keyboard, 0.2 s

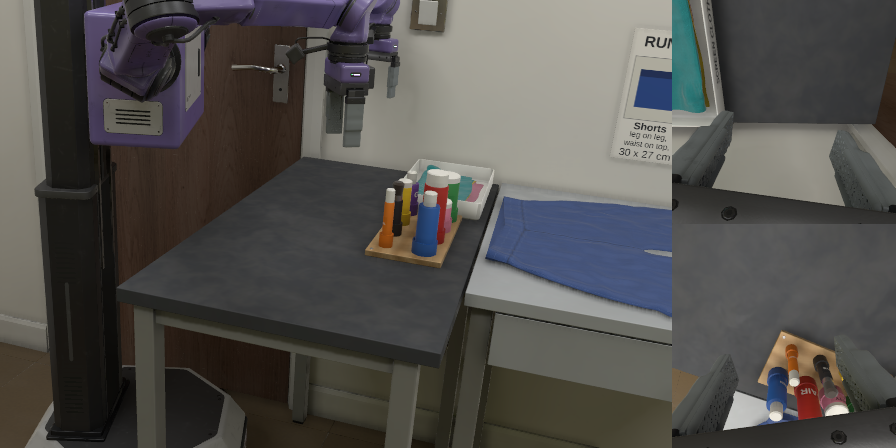R 31 291 1256, 1 100 0, -30 0 95, 86. L 108 305 1787, 0 100 0, -89 0 45, 86. Base. Camera 517, 2 34 94, 100 -7 0

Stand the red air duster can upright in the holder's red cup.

R> a30 r4 s11 e2 z3 L> d1 z3
